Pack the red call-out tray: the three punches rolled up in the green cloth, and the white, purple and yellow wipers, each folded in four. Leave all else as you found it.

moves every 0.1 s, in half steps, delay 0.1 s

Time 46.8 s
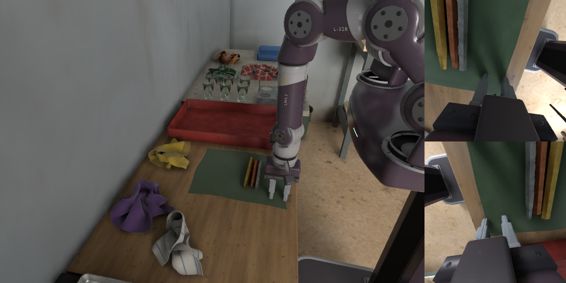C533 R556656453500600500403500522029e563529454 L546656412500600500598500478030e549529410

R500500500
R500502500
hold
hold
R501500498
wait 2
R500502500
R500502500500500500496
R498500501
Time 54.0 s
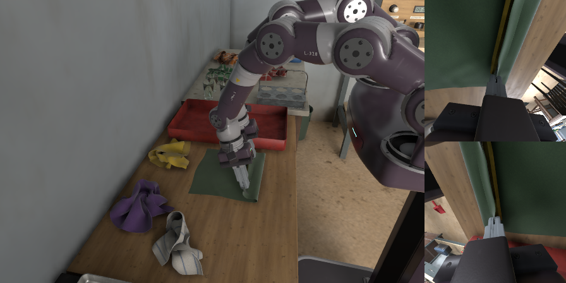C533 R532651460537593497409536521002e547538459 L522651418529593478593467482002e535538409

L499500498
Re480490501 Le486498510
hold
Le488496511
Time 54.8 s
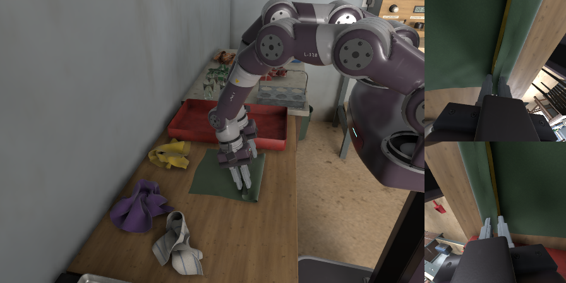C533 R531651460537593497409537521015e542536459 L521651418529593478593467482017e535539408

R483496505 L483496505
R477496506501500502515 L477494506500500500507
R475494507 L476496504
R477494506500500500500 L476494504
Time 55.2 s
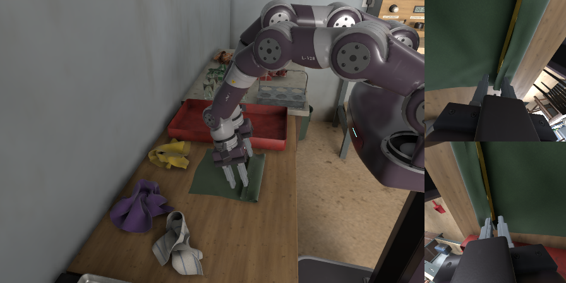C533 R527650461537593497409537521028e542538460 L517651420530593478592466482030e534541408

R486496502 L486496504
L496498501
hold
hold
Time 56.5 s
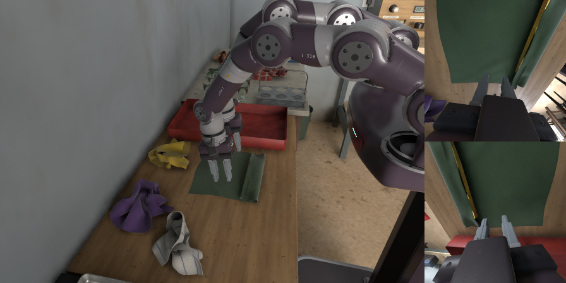C533 R514647465520598498404520521030e543535461 L503647423516598489596482479030e532538405

R440490516502500524500 L438488516513500519500
R444496515503500518500 L444494515510500516500
R454500512502500514500 L454500512507500513500
R465500509501500512500 L465500509506500509500
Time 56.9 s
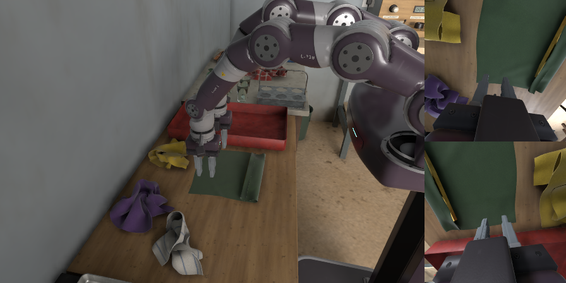C533 R502645468506600499403506522030e543534463 L492645426505600497598495479030e531538403

R479498506 L479500506503500505500
R492498502501500504500
L500498500501500502500
hold
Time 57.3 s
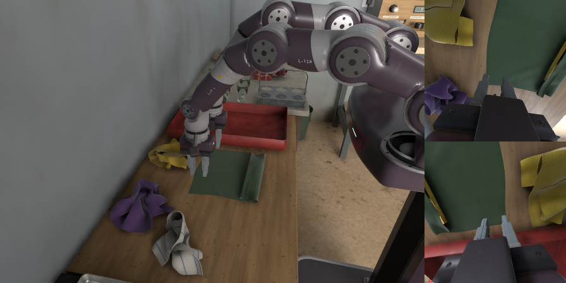C533 R497646469500600500402500521030e543536464 L486646428501600499598499478030e530540402

hold
R498506499500500500497 L499508498501500502497
R496518499500500500494 L496518499501500502494
R494530500 L492530500
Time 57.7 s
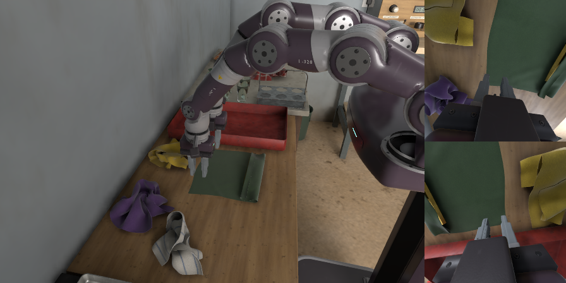C533 R496647469500600500402500521024e542537464 L486647428500600500598500478024e530540403

R490536503 L490536503
R492532502500502500500 L492534502502500501500
R496522501 L496524501
R500510500
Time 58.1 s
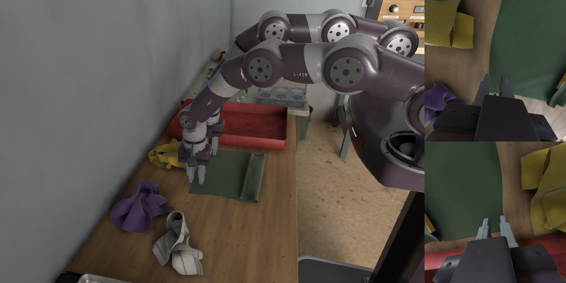C533 R494654470501600500403501522024e541545464 L483654428500600500598500478024e528548403

R502502499501500502497 L502500499500500500497
R502498499501500502497
hold
R501498498500500500497
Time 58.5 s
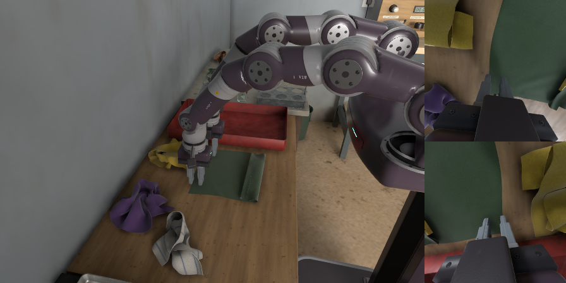C533 R494655470500600500403500522024e541546464 L483655428500600500598500478021e528550403

hold
R502498499
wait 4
R502500499
R502502499
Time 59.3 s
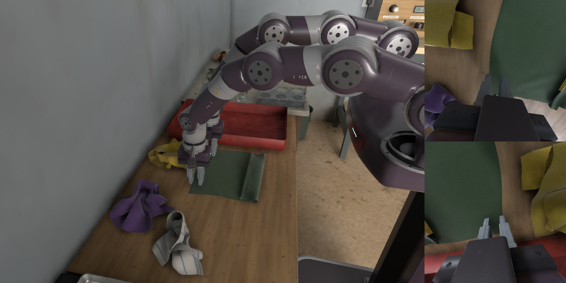C533 R494655470500600500403500522021e541546464 L483655428500600500598500478021e528550403

hold
hold
R501498498
R501500498
R502502499
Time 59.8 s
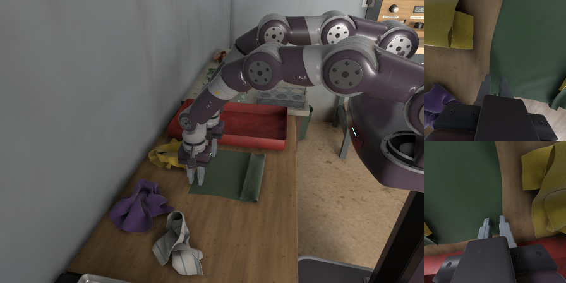C533 R494656470500600500403500522021e541547464 L483655428500600500598500478021e528550403

R504500499500500500496
R506502498
R508502498500500500492
R508502498
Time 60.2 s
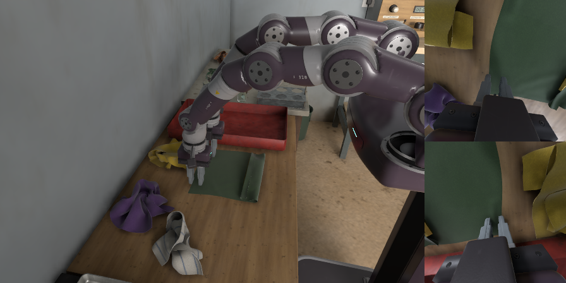C533 R494656469500600500403500522017e541547464 L483655428500600500598500478021e528550403

R510502497500500500495
R512502497
R510502497500500500495
R508502498
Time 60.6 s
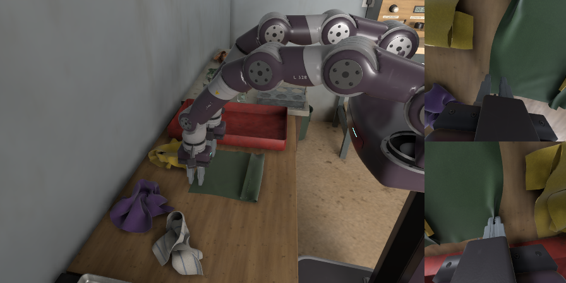C533 R495656469500600500403500522003e541546464 L483655428500600500598500478021e528550403

hold
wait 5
L502500499
L502502499
L501504498
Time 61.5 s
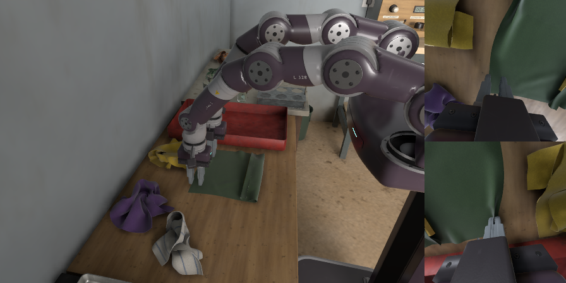C533 R496656469500600500403499522002e541545464 L483655428500600500598500478021e528550403

L501506498
L502506499
L502504499
L502504499
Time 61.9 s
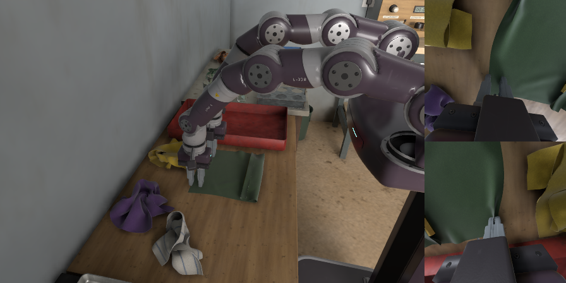C533 R496656469500600500403499522002e541545464 L483657428500600500598500478021e528552403

hold
L504504499500500500496
L506504498
L508504498501500502494
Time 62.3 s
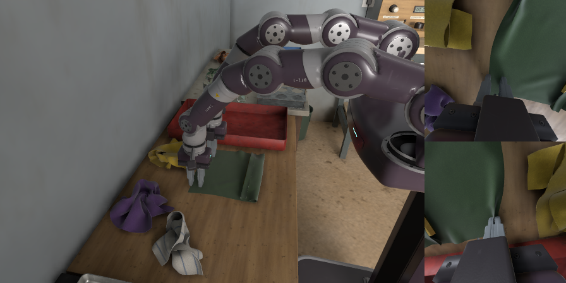C533 R496656469500600500403499522002e541545464 L483657428500600500598500478021e528552403

L510504497
L510504497500500500495
L512506497
L509504496500500500495
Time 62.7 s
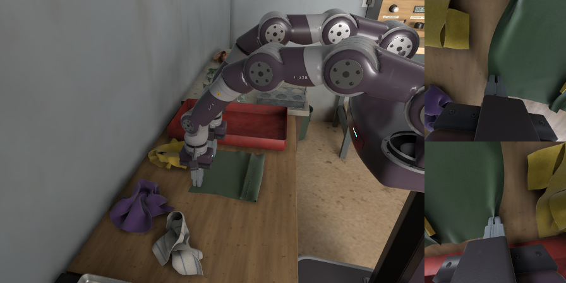C533 R496656469500600500403500522002e541545464 L485657428499600500598501478004e528551403

L509504496
hold
L506506498
hold
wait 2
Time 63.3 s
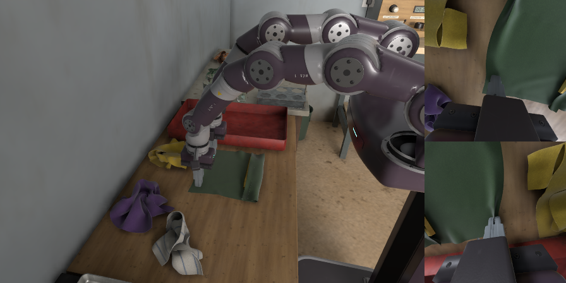C533 R496656469500600500403500522002e541545464 L485657428499600500598501478000e529550403

hold
L503496497
L503494497501502496523
hold
L500498500499500498528
L500502500
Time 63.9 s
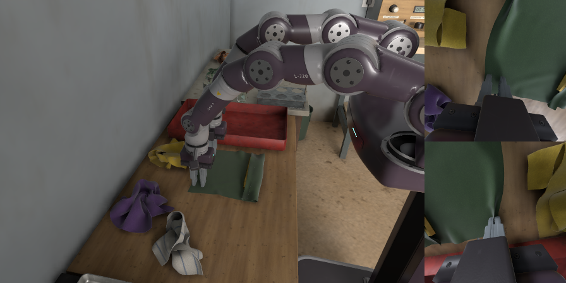C533 R496656469500600500403500522002e541545464 L486656428501600500597499478023e528550403

L500504500
hold
L501502498
hold
hold
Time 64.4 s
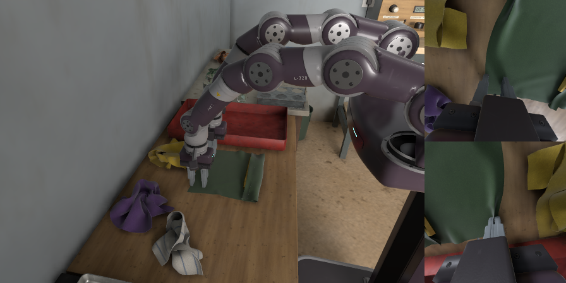C533 R496656469500600500403500522002e541545464 L485657428501600500597499478030e528551403

L502502499
hold
L502504499
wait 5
L503506497500500500495
L505506497
L508504498502500499493
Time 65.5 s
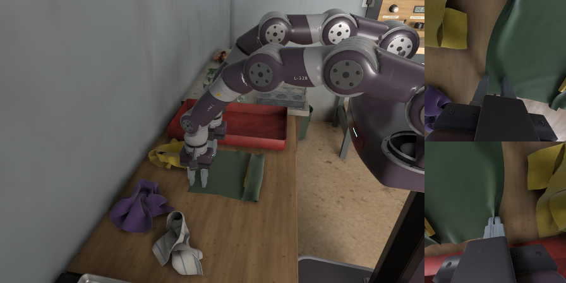C533 R496656469500600500403500522002e541546464 L485657428500600500597500478027e528551403

L512504497
L511504495500500500495
L509506496
L510506497499500498495
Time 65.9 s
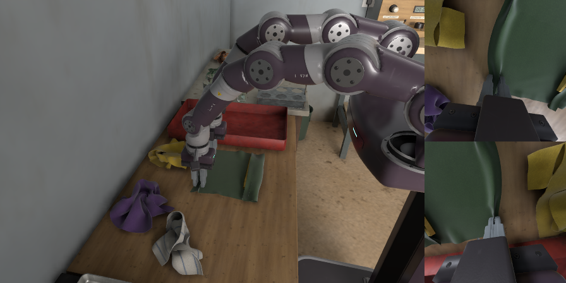C533 R496656469500600500403500522002e541545464 L486657428500600501597500478015e529550403

L512504497
L511504495499500498497
L511506495
L509506496
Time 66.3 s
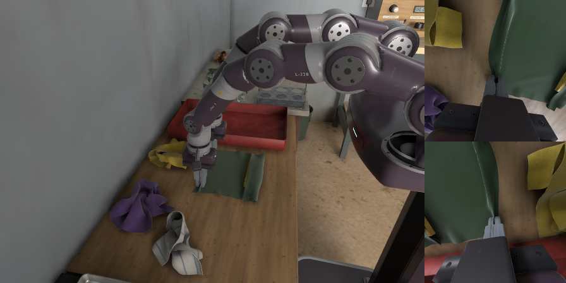C533 R496656469500600500403500522002e541545464 L487657427500600500597500478006e529549403

L509504496
hold
hold
L503506497
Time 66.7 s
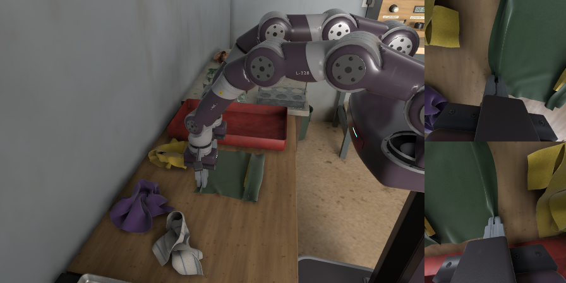C533 R496656469500600500403500522002e541545464 L488657427501600500597499478006e529548403

hold
hold
hold
hold
L503504497
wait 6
L504506499
hold
L505504497
hold
L503506497500500500490
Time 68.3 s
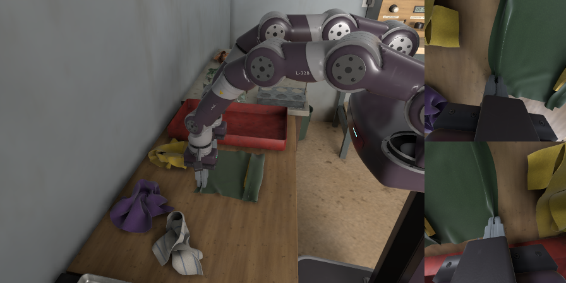C533 R496656469500600500403500522002e541545464 L488657427501600500597499478006e529548403

hold
L504504499
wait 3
L503506497
hold
hold
R506496498499500498500 L505500497
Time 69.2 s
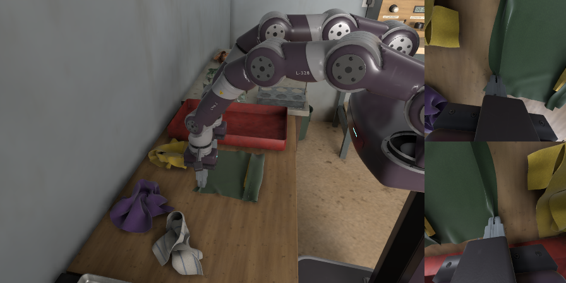C533 R496656469500600500403500522002e541545464 L488657427500600500597500478002e529548403

R510488497499500496500 L509492496499500496500
R514476498498498494500 L515478496497498495500
R520466497500498492500 L519466495497498495500
R528458495500500492500 L523458492497500495500
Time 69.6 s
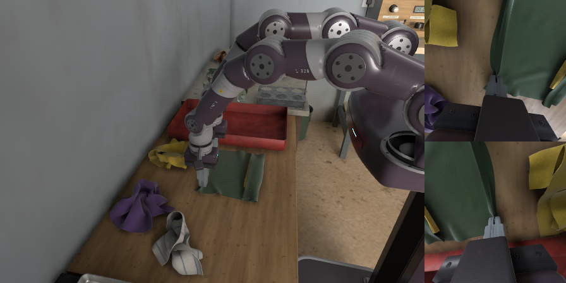C533 R497654469502600499402502522002e541543464 L490655427502600499598497478002e529546403

R531454492500500492500 L529454490496500493500
R533454491498500492500 L530454490494500493500
R535454491498500494500 L532458489
R537456490501500496500 L535460491497500497500
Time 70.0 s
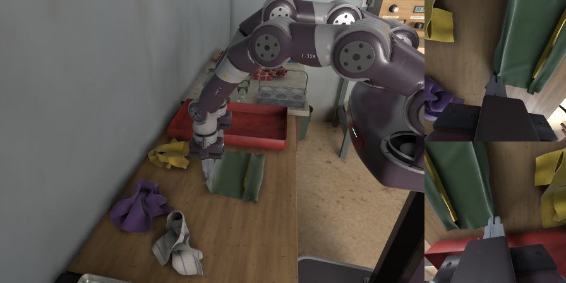C533 R503645467507600499403507522002e543533463 L495646425506600497597493479002e531536403

R539458490 L539462490
R543462489 L539466490
R544468488500500500500 L540472487500500500500
R546476488501500504500 L542478487503500503500
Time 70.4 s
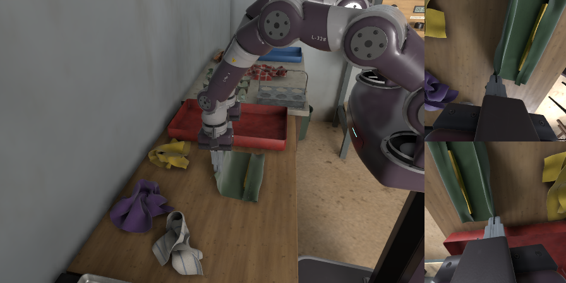C533 R511636465509600499403508522002e547522461 L502638423507600496597492479002e535526402

R548480487500500506500 L544482486503500505500
R551482489500500508500 L546486488504500507500
R551486489502500508500 L546490488504500507500
R550492487502500508500 L546494486504500507500
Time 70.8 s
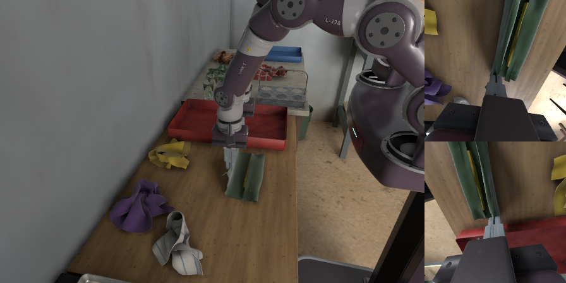C533 R521631463504600499402504522002e553513460 L512634421503600498598497479002e541517401

R550498487501500510500 L546498486506500507500
R550504487501500510500 L546506486506500509500
R550508487501500510500 L544510488506500509500
R549512489501500512500 L544514488508500508500
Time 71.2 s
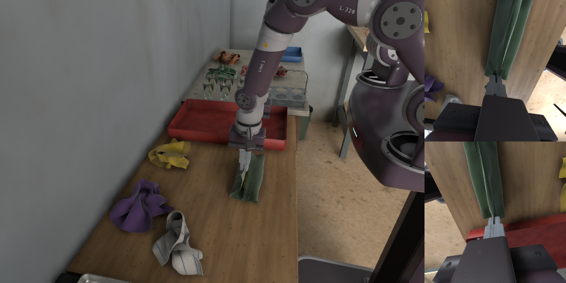C533 R530631460497600500402497522002e557508458 L520634419498600502598502479002e546512400

R549516489501500512500 L543516489508500508500
R546520488501500512500 L541518489506500509500
R546524488499500511500 L541520489508500508500
R543528491499500511500 L539524490508500508500
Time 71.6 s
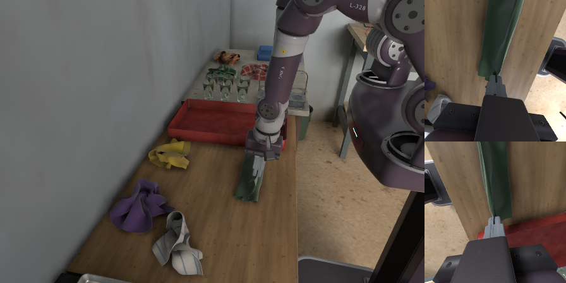C533 R541634458489599500403489522002e558509457 L529637417492599508597510479002e550513400

R541532489501500510500 L536528488510500508500
R533530491501500510500 L529528490508500506500
R526526495500500508500 L520524491505500505500
R524524496500500508500 L519522493503500505500
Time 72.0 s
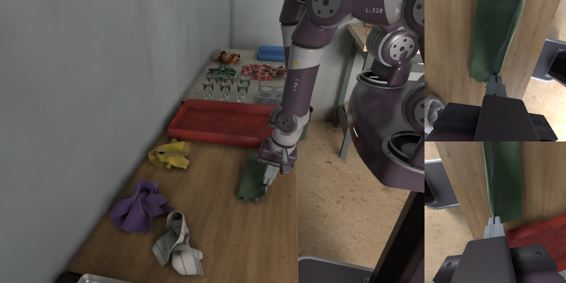C533 R549640455481598500404481522002e555516455 L537642415486598514596517480002e556518399

R528530495500500508500 L525526493505500505500
R530536494500500508500 L527534493508500506500
R525538493500500508500 L525536491508500506500
R519536495500500508500 L519532493506500507500
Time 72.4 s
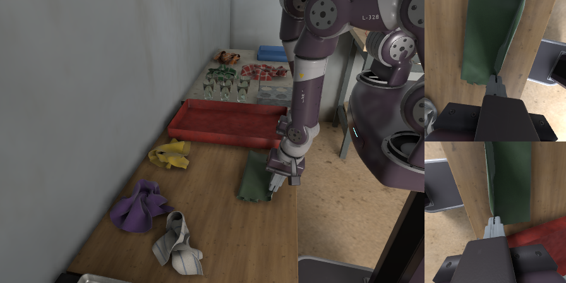C533 R555648454474597499406475522002e553525454 L542649413482597518596522480002e556524400

R514528498500500506500 L513526495
R510518499501500504500 L507516496503500503500
R506510500 L504508499
R504504501501500502500
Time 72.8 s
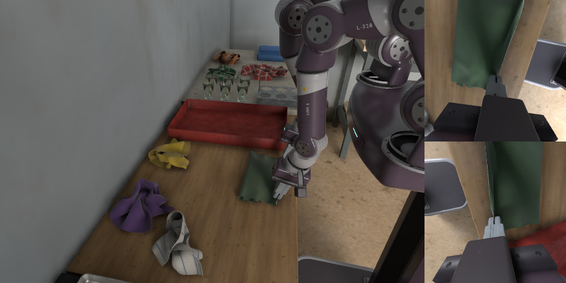C533 R558654453470595499407471522002e551534453 L545655412479595522595526481002e556530402

Re550486501 Le543504458
Re549482499 Le564506436
Re549482497
Re548482496
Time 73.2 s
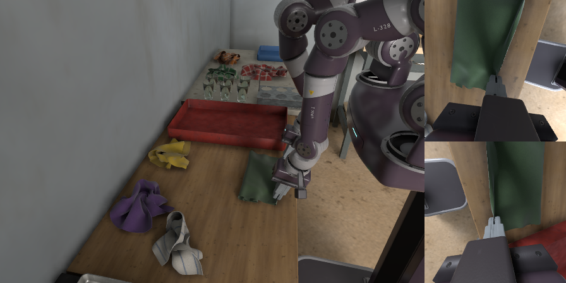C533 R558654453469595499407470522002e551535454 L545655413478595522595526481002e563531395

Re549482497
hold
hold
R508498498502500499515 L507498496500498500514
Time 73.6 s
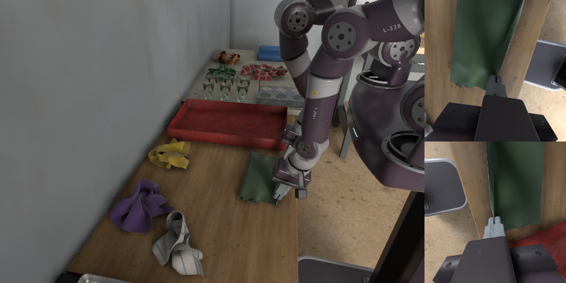C533 R558654453469595499407470522002e551535454 L545655413478595522595526481002e564531394

R514496496 L513498495500498500516e501498504
R517498495e502502493 L517498495e499496511
R521500494500500500503 L521498494
R523498494 L523498494
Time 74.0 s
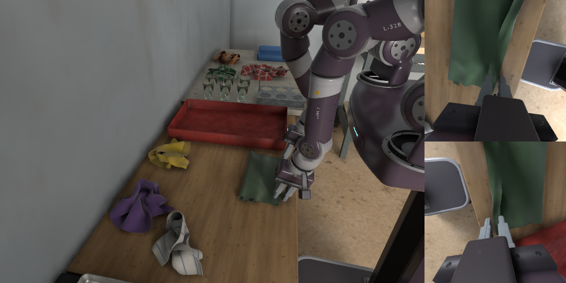C533 R561654452469595499407470521017e551536452 L548655412478595522595526482018e565531395

R523496494 L521498494
R515498496 L514498496
L506498498500502500503
hold
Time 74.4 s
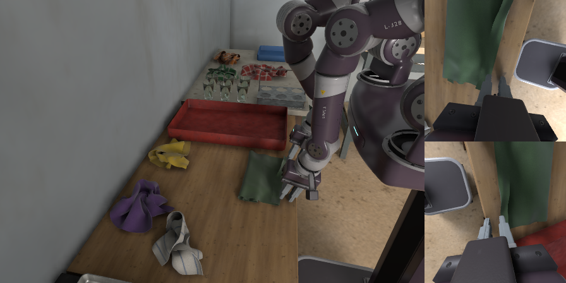C533 R565654451469595499407470521020e552537450 L552655411478595522595526482018e567530396

L501500502500500500500
hold
L502498499
hold
